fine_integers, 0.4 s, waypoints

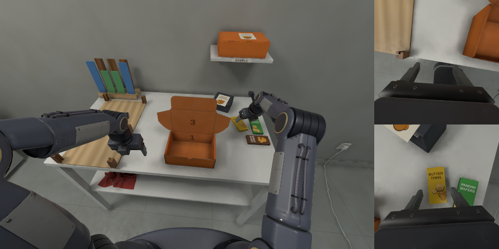R 714 -330 67, 41 10 -91, 24 -97 0, 72. L 428 225 142, 18 0 -98, -1 -100 0, 84. Base. Head 0 45. Camera 54 0 689, 70 0 -71, 0 -100 0
71407,-33004,6692,-29921,-3710,-6623,7153,42835,22537,14240,31266,-82,2789,8420,0,0,0,0,7869

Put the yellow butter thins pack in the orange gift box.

73364,-32670,1760,-29941,-3606,-6586,6998,42889,22565,14206,31319,-26,2816,8420,3,-15,5,182,7898
